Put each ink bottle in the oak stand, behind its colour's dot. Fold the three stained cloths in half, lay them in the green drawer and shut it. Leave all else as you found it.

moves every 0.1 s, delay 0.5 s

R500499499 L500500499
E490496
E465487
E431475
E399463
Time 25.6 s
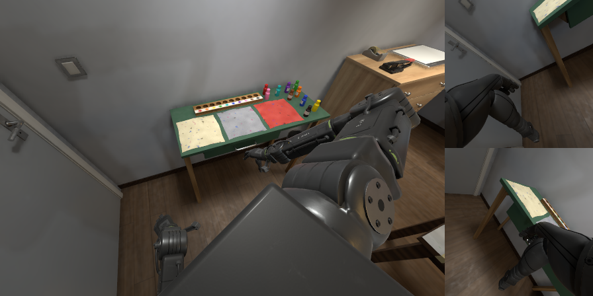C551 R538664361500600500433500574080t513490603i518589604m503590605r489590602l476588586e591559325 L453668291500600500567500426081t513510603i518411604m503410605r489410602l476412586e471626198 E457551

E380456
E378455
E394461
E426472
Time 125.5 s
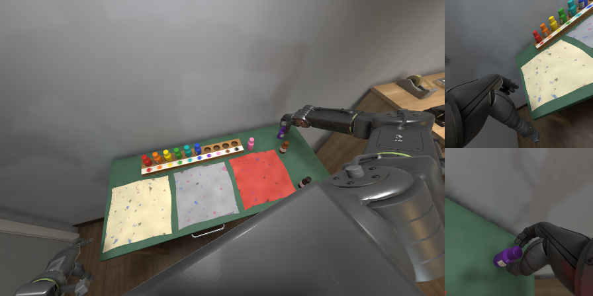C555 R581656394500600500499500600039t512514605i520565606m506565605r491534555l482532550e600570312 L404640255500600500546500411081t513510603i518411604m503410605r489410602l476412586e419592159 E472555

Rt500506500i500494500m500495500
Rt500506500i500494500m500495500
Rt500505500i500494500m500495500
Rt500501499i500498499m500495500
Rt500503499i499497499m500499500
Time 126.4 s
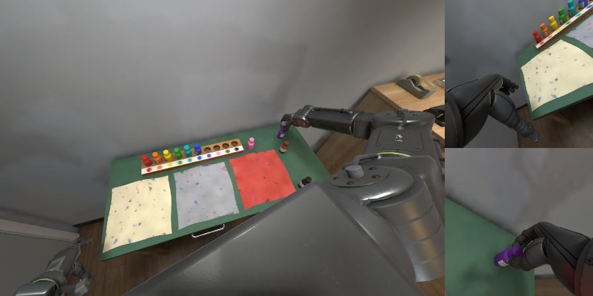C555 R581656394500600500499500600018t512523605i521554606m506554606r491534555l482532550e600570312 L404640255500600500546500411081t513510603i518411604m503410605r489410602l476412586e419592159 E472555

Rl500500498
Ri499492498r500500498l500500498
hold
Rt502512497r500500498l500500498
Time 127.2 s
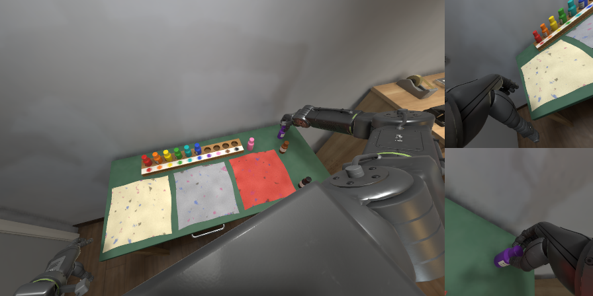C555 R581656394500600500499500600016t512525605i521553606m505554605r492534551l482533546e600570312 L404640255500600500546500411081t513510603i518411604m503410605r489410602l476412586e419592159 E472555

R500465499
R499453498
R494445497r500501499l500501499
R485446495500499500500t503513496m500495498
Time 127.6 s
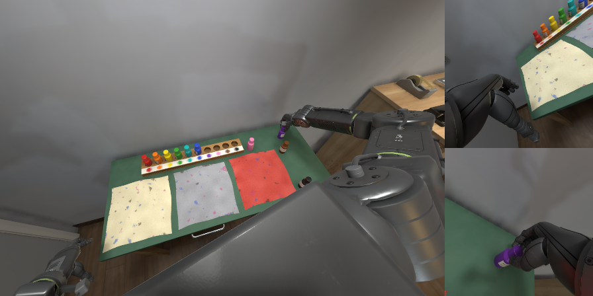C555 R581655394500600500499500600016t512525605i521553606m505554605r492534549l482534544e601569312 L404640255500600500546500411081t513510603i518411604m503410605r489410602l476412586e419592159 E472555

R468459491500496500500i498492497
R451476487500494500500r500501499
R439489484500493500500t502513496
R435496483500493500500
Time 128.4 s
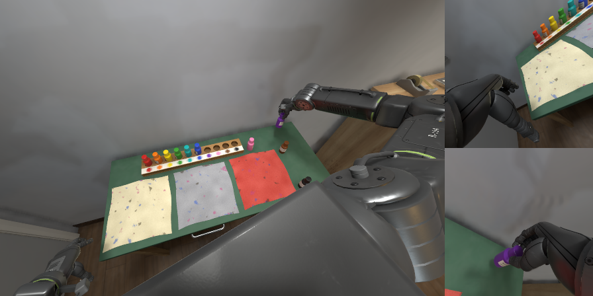C555 R566630390501600500493500600015t513525605i521554605m505554605r492536547l481535542e606558309 L404640255500600500546500411081t513510603i518411604m503410605r489410602l476412586e419592159 E472555

R435503482500493500500
R435504482500493500500
R436506482500494501500
R436508481500494501500
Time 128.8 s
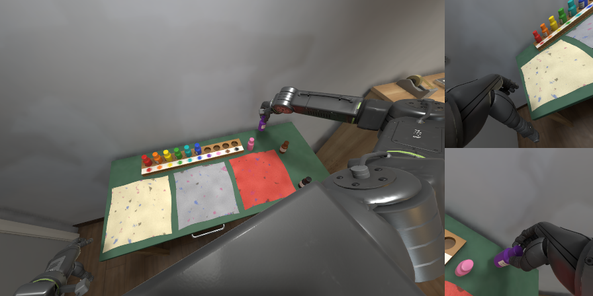C555 R543630385500600500485500599015t512525605i521554605m505554605r492536547l481535542e601565313 L404640255500600500546500411081t513510603i518411604m503410605r489410602l476412586e419592159 E472555

R437510481500495501500
R437511482500495500500e456525515
R438513482500496500500e453524513
R442515483500496500500e454522510
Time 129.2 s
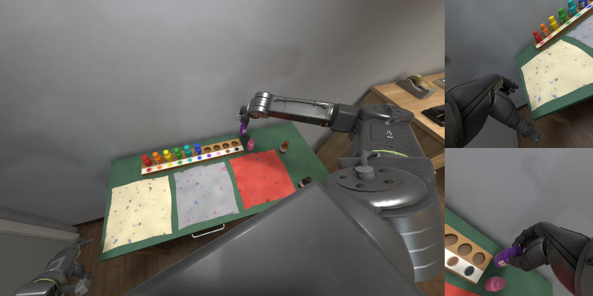C555 R520632379501600500477500597015t512525605i521554605m505554605r492536547l481535542e591574320 L404640255500600500546500411081t513510603i518411604m503410605r489410602l476412586e419592159 E472555

R451519485500496500500e459521505
R463523488e467518501
R479524492
R491522496
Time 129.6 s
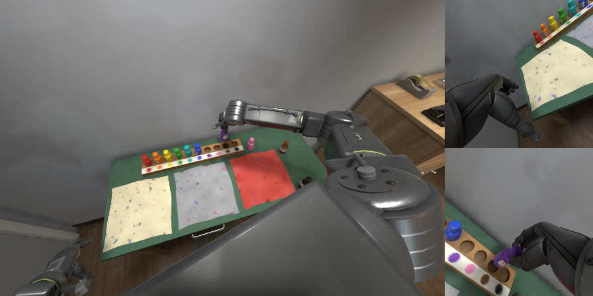C555 R498636373500600500471501596015t512525605i521554605m505554605r492536547l481535542e576583325 L404640255500600500546500411081t513510603i518411604m503410605r489410602l476412586e419592159 E472555

R498514498
hold
hold
R501500500
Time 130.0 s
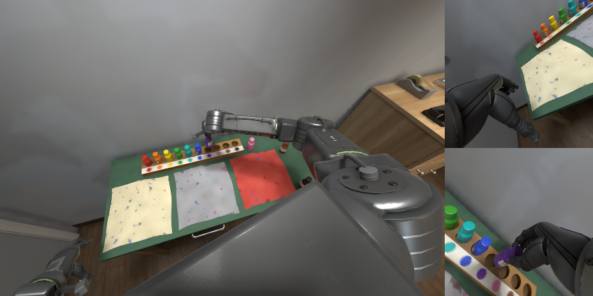C555 R483644369501600499468501595015t512525605i521554605m505554605r492536547l481535542e564590326 L404640255500600500546500411081t513510603i518411604m503410605r489410602l476412586e419592159 E472555

hold
Rt501513497
R501503499
R501507499
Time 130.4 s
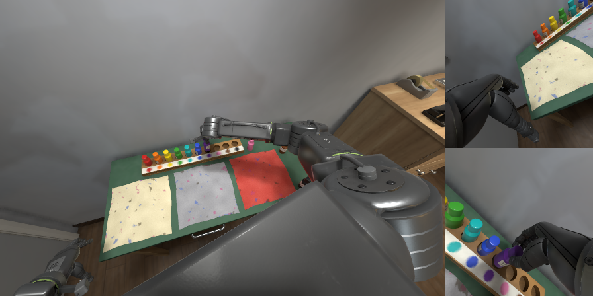C555 R482647369501600499468501595015t512525605i521554605m505554605r492536547l481535542e562591326 L404640255500600500546500411081t513510603i518411604m503410605r489410602l476412586e419592159 E472555

R501511499
R501512499
R501512499
R501510499
R501507500
hold
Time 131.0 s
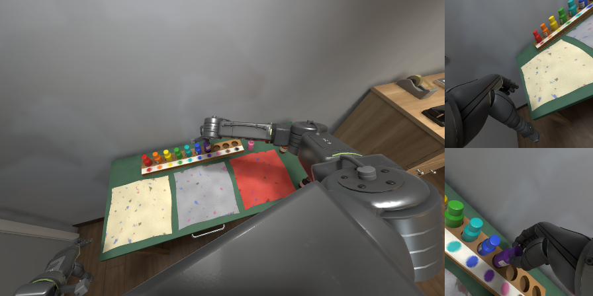C555 R482649369501600499468501595015t512525605i521553605m505554605r492536547l481535542e562592325 L404640255500600500546500411081t513510603i518411604m503410605r489410602l476412586e419592159 E472555

hold
hold
hold
hold
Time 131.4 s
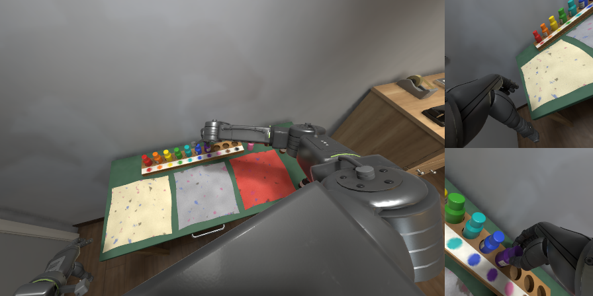C555 R483653369501600499468501595015t512525605i521553605m505554605r492536547l481535542e561594324 L404640255500600500546500411081t513510603i518411604m503410605r489410602l476412586e419592159 E472555

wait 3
Rt501507498i499496499m500497499
Rt501500500i500499500m500499500
R501500499t500499500i500501500m500501500
Rt500499500i500502500m500502500
Rt500499500i500503500m500503500
Rt500498500i500503500m500503500
Rt500492499i500507500m500508500r500499503l500499503
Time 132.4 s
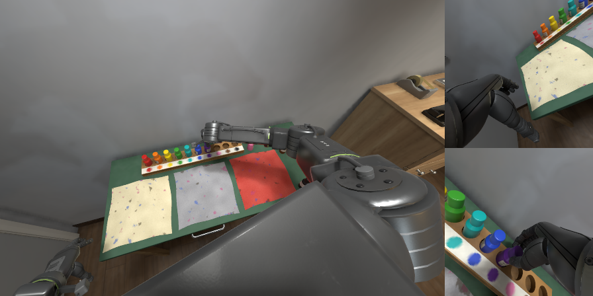C555 R483654369501600499468501595016t512525605i521554605m505554605r492536547l481535542e561594324 L404640255500600500546500411081t513510603i518411604m503410605r489410602l476412586e419592159 E472555

R501499500
Ri499505500m500504500r500499506l501498505
Rt501498500r500499504l500500503
Rr500500503l500500502
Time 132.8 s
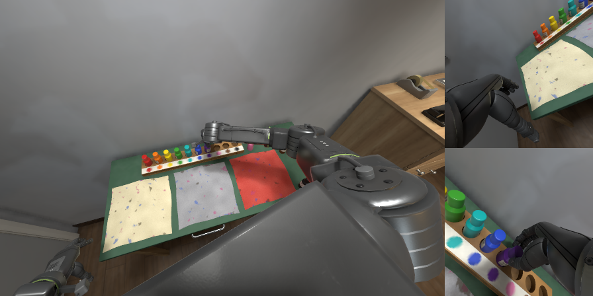C555 R483654369501600500468501595022t512523605i521557606m505557605r492536547l481535542e561594324 L404640255500600500546500411081t513510603i518411604m503410605r489410602l476412586e419592159 E472555

Rm501500500r500500502l500500501
Rl500500501
Rr500499502l501499502
hold
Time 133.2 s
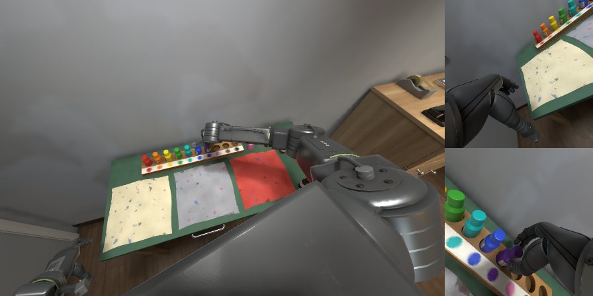C555 R483654369501600499468501595035t512515604i520563606m505563605r492534552l482533547e561594324 L404640255500600500546500411081t513510603i518411604m503410605r489410602l476412586e419592159 E472555

hold
R501491499
R501481499t500498500i500501500m500502500
R505470500
R512465501i500501500
R528470503500502500500e527481503
R543479505500503500500e538480498
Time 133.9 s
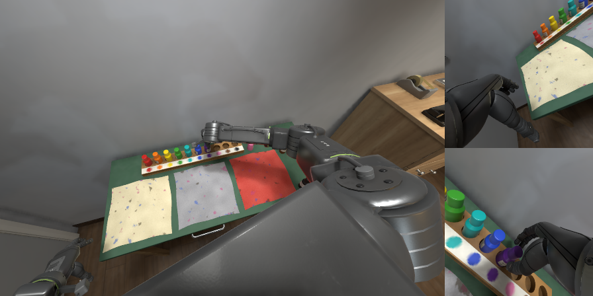C555 R483654369501600499468501595035t513515605i520564606m506563605r492534555l482533550e561594324 L404640255500600500546500411081t513510603i518411604m503410605r489410602l476412586e419592159 E472555

R556489506500504500500e545479493
R563495507500505500500i500501500e548479488
R565498507500505500500e547477485
R565499508500505500500e544475483
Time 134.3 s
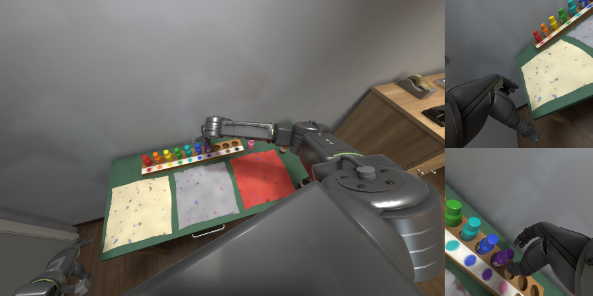C555 R485644369500600500468500595038t512514605i520564606m506565605r492534555l482533550e567589326 L404640255500600500546500411081t513510603i518411604m503410605r489410602l476412586e419592159 E472555

R564501507500505500500e540473483
R561503507500505500500
R552505506500504500500
R542509504500504499500
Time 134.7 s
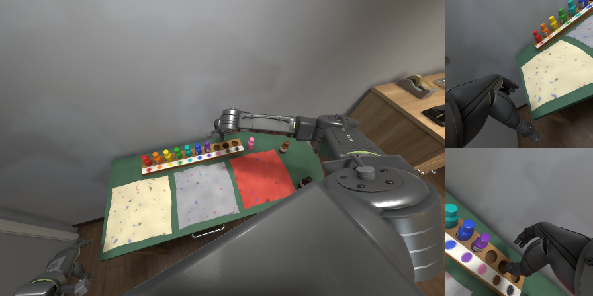C555 R504640371500600500473500596039t512513605i520565606m506565605r492534555l482533550e583581322 L404640255500600500546500411081t513510603i518411604m503410605r489410602l476412586e419592159 E472555

R531514503
R522519502
R512524501500500500500
R506527500
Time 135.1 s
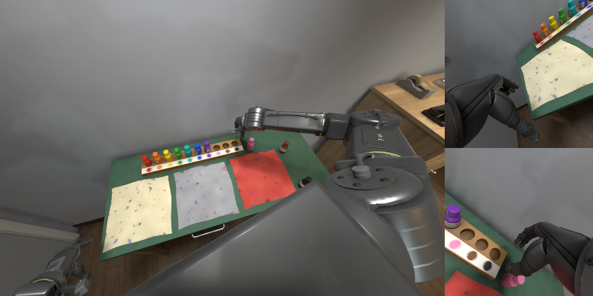C555 R526641374500600500479500598039t512513605i520565606m506565605r492534555l482533550e596573316 L404640255500600500546500411081t513510603i518411604m503410605r489410602l476412586e419592159 E472555

R501526499
R500522498
R500513499
R500506499
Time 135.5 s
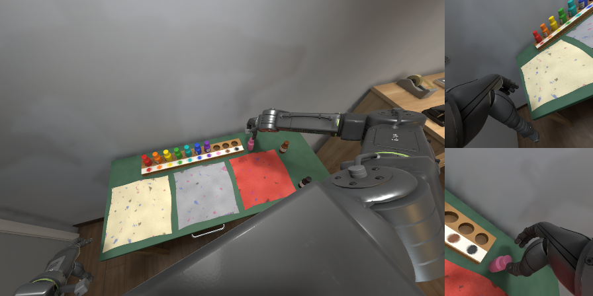C555 R537646375501600500481500598039t512513605i520565606m506565605r492534555l482533550e598572314 L404640255500600500546500411081t513510603i518411604m503410605r489410602l476412586e419592159 E472555

hold
hold
hold
hold
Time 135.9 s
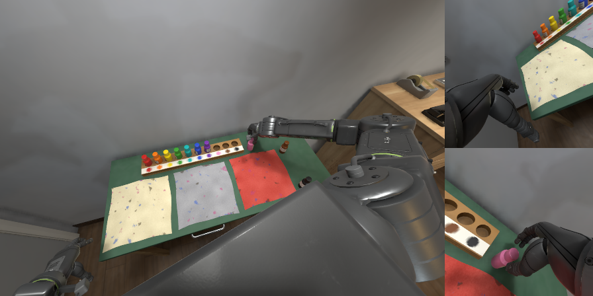C555 R537655375500600500481500598039t512513605i520565606m506565605r492534555l482533550e596576314 L404640255500600500546500411081t513510603i518411604m503410605r489410602l476412586e419592159 E472555

hold
hold
R500499499
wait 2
Rt500505500i500494500m500495500
R500499499
Rt500505500i500494500m500495500
Rt500505500i500494500m500495500
Rt500505500i500494500m500495500
R500499499t500505500i500494500m500495500
